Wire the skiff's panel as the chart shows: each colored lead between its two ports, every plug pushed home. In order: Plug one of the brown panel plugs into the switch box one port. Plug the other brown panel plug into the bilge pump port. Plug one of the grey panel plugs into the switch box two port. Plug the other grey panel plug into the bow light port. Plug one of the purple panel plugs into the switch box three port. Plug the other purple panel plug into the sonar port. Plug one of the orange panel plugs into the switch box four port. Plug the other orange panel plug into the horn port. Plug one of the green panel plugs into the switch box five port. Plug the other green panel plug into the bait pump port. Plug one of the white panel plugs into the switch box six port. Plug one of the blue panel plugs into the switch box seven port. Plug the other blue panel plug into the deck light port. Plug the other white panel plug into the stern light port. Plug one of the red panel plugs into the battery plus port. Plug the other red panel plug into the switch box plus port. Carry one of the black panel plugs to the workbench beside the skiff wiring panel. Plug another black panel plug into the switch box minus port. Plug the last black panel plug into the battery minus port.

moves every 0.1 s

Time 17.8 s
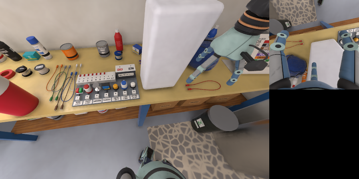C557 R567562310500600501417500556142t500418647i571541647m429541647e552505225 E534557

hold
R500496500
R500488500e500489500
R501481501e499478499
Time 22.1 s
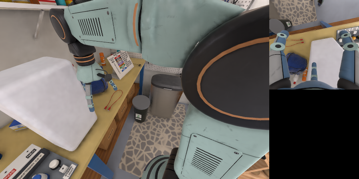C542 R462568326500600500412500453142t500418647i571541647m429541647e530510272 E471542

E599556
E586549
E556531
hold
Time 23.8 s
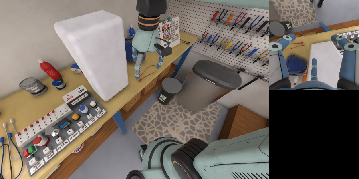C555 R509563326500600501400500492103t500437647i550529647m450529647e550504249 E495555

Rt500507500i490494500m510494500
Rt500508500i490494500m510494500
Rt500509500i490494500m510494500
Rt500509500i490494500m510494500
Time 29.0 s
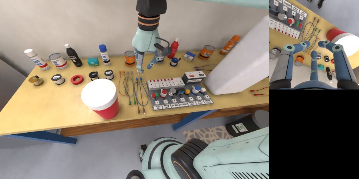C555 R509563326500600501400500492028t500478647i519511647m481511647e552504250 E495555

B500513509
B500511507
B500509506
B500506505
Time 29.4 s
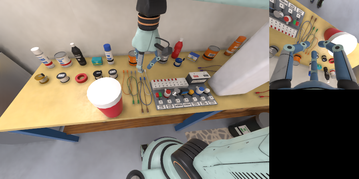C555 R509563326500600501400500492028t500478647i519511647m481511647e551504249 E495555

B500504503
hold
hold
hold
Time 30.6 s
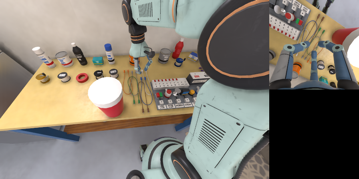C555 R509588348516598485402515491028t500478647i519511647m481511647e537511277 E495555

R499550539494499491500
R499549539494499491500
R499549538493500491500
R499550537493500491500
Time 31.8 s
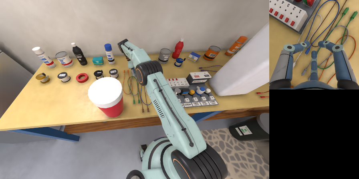C555 R509636383544582464410540484028t500478647i519511647m481511647e515574326 E495555

R500500500
hold
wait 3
R501499496500504499500
R503498491500508498500
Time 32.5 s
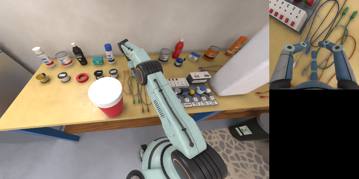C555 R509636382543582463410541486028t500478647i519511647m481511647e516573326 E495555

R506497484501515497500
R508497476502522495500
R510498469501527493500
R511500464501531491500
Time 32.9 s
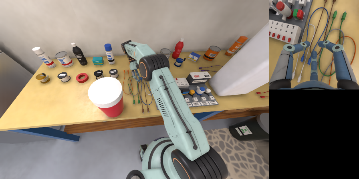C555 R512635372536580452413548514028t500478647i519511647m481511647e520562324 E495555

R512503463500532489500
R512505463499532488500
R512506463498531487500
R511507463497530487500
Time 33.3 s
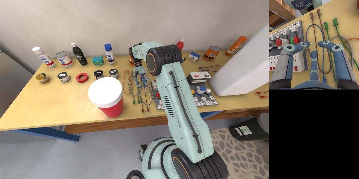C555 R517637355524574437438561549028t500478647i519511647m481511647e526552321 E495555

R511509463496531485500
R512510464495530484500
R511510468494526485500
R509511473495522487500
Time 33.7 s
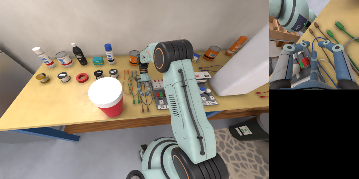C555 R521641339510566425479575563028t500478647i519511647m481511647e532547320 E495555

R506510481496516490500
R503506489497510494500
R502503496
hold
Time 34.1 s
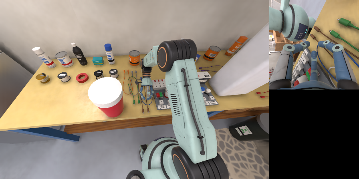C555 R523644334503561421497579561028t500478647i519511647m481511647e535547320 E495555

R500500500500500500500
hold
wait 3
R500502495
R500505489500499500500
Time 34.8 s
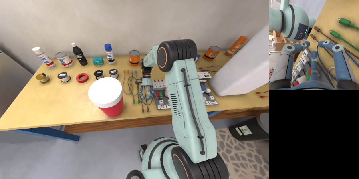C555 R523644333503561421497579561028t500478647i519511647m481511647e534547320 E495555

R501507483500498500500
R501508479501497500500
R501510478501497500500
R501512479
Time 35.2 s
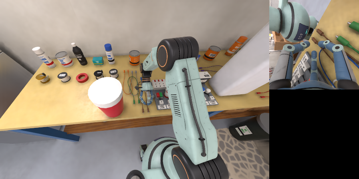C555 R523648324506562422495579562028t500478647i519511647m481511647e533544318 E495555

R501515485500499500500
R501516492500499500500
R500513497
R500510499
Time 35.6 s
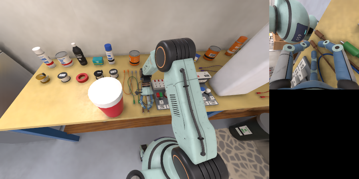C555 R523654320507562422494579561026t500478647i519509646m481509646e532546319 E495555

R500508500
R500507499i501505501
Rm499506502
Ri502507502m498507502
Ri503508502m498508502
Ri503509503m497509503
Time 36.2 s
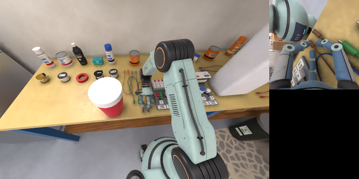C555 R523655321507562422494578562024t500478647i519504645m481504645e532547319 E495555

Rt500505500i489501501m511501501
Ri484497494m516497494
Rm516498494
hold
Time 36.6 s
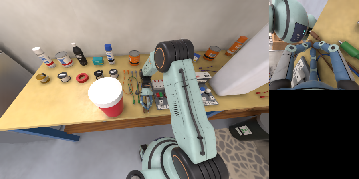C555 R523656320507562422494578562008t500482647i509499642m492501642e532547319 E495555

Ri492502498m508500498
Rm509500497
Rm510499497
Rm511499496
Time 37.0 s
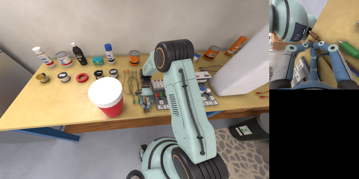C555 R523656320507562422494578562007t500482647i510499643m492501643e532547319 E495555

hold
Rm511499496
hold
hold
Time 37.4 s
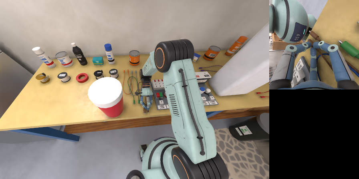C555 R523656320507562422494578562007t500483647i510499643m494501644e532547319 E495555

hold
Rt500502500i482497489m513495491
hold
hold
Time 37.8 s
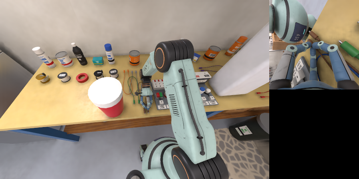C555 R523656320507562422494578562006t500483647i509498642m493500643e532547320 E495555

Rt500504499i484499491
Rt500506499m514497491
Rt500507498i485499492
Rt500508497
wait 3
R500500500
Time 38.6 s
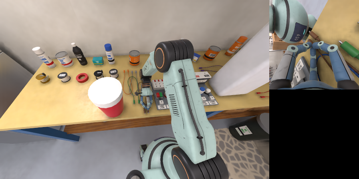C555 R523656320507562422494579561005t500484647i509498642m493500643e532547320 E495555

R501498500
R501495500
R500489501502500500500
R499482502503501500500
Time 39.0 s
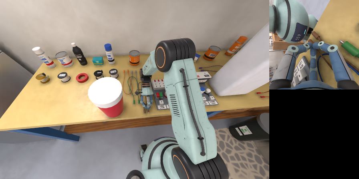C555 R523654320507563422494578562003t500486647i509499643m493501643e532545318 E495555

R499475504506502499500
R499470506509503499500
R498463508512506499500
R498457509514508498500
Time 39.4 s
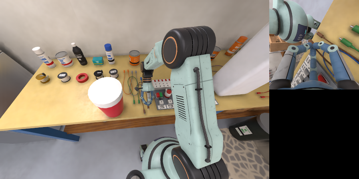C555 R523641323504572431499569572003t500487647i509499643m493501643e535532308 E495555

R498451511518511497500
R497448513521513498500
R497446514523515498500
R496445514524518498500
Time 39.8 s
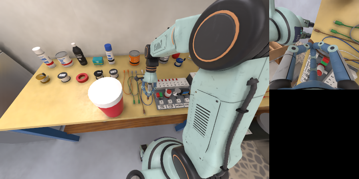C555 R521619329496590457517543589003t500487647i509499643m493501643e541515286 E495555

R496445514525520500500
R497446514524521502500
R497445515523522503500
R496444516523523505500
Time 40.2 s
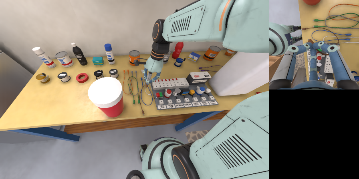C555 R519595337487599494545511589003t500487647i509499643m493501643e548505260 E495555

R496444516523523508500
R497444515521522510500
R497443516520522512500
R496442517519522514500
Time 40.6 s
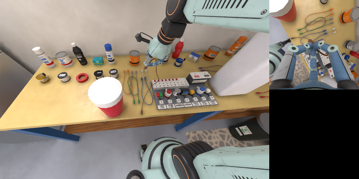C555 R518570345477592532573494568002t500487646i509500643m494500643e552503241 E495555

R495441517518522516500
R495441517518520517500
R496439518517520520500
R496439518516519521500
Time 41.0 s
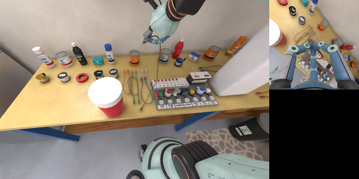C555 R516543353470572562591502541002t500487646i508500643m494500643e555504230 E495555

R496440519514517522500
R495440519514515523500
R495441519513513523500
R495441519513511522500
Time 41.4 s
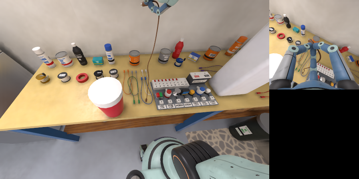C555 R514515361467547582594528522002t500487646i508500643m494500643e556505228 E495555

R496443518512509519500
R496448517511506516500
R496454515510505514500
R496461513508504511500
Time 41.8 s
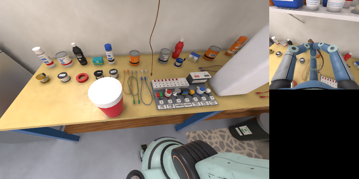C555 R512491369467525591586548518002t500487646i508500643m494500643e555504232 E495555

R497468511507502507500
R498476509506501504500
R499484506504500503500
R499490503
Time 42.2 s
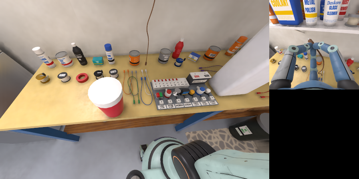C555 R511480373467515593582553520002t500487646i508500643m494500643e554504237 E495555

R500495501501500500500
hold
R500500500501500500500
hold
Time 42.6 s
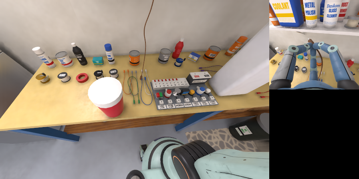C555 R511478373467514593582553521002t500487646i508500643m494500643e554504237 E495555

hold
hold
hold
hold
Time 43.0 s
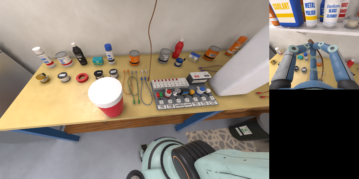C555 R511478373467514593582553521002t500487646i508500643m494500643e554504237 E495555

hold
hold
hold
hold
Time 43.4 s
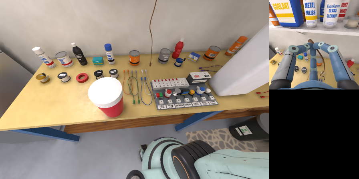C555 R511478373467514593582553521002t500487646i508500643m494500643e554504237 E495555

hold
hold
hold
hold
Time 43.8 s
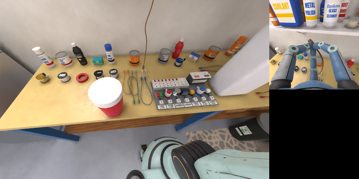C555 R511478373467514593582553521002t500487646i508500643m494500643e554504237 E495555

hold
hold
hold
hold
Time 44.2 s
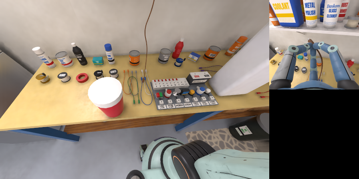C555 R511478373467514593582553521002t500487646i508500643m494500643e554504237 E495555

hold
hold
hold
hold
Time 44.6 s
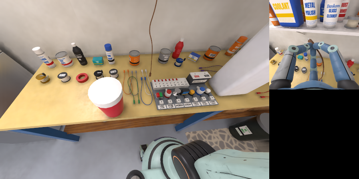C555 R511478373467514593582553521002t500487646i508500643m494500643e554504237 E495555

hold
hold
hold
hold
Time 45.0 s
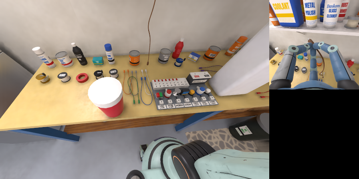C555 R511478373467514593582553521002t500487646i508500643m494500643e554504237 E495555

hold
hold
hold
hold
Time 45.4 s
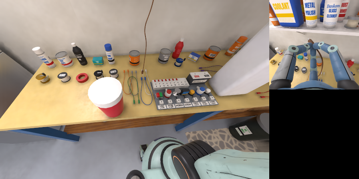C555 R511478373467514593582553521002t500487646i508500643m494500643e554504237 E495555

hold
hold
hold
hold
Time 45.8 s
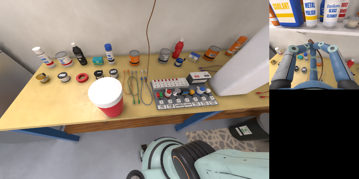C555 R511478373467514593582553521002t500487646i508500643m494500643e554504237 E495555

hold
hold
hold
hold
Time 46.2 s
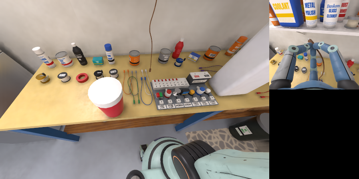C555 R511478373467514593582553521002t500487646i508500643m494500643e554504237 E495555

hold
hold
hold
hold
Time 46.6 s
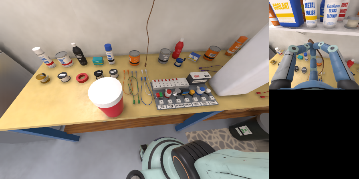C555 R511478373467514593582553521002t500487646i508500643m494500643e554504237 E495555

hold
hold
hold
R495500500500499500500
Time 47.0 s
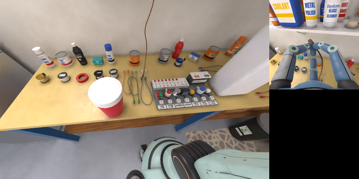C555 R511478373467514593582553521002t500487646i508500643m494500643e554504237 E495555

R489500500500498500500
R480500500500496500500
R471500499500494500500
R460500499500492501500
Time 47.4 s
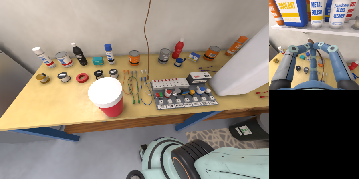C555 R503478373462514591581553526002t500487646i508500643m494500643e554503240 E495555

R452500499500490501500
R445500499500489501500
R440500499500488501500
R438500499500488501500
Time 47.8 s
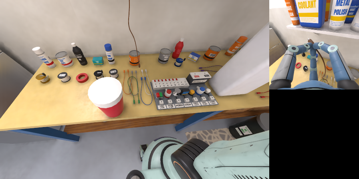C555 R479479372448514585575554537002t500487646i508500643m494500643e550504249 E495555

R439500498500488502500
R438500498501489502500
R438500498502490502500
R438500498502490502500
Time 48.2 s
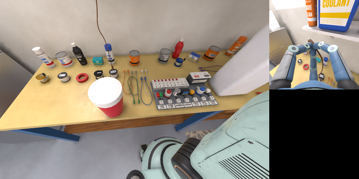C555 R452479372436512576568555548002t500487646i508500643m494500643e541506261 E495555

R439501499502490502500
R443505499501491502500
R447511499500492501500
R454521499499494500500
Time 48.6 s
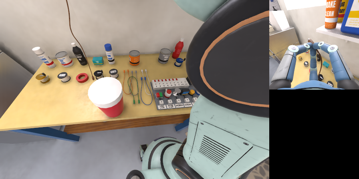C555 R427481371427511567560556557002t500487646i508500643m494500643e527511272 E495555

R462531500497495498500
R472543501495496495500
R480553502494498493500
R487559502493499492500
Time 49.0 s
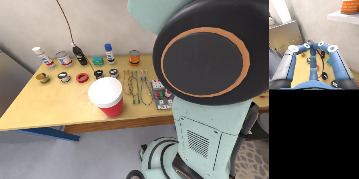C555 R414499371424520562561556556002t500487646i508500643m494500643e521515276 E495555

R493560502492499491500
R503558501493498489500
R514553501496498488500
R526547500500497485500
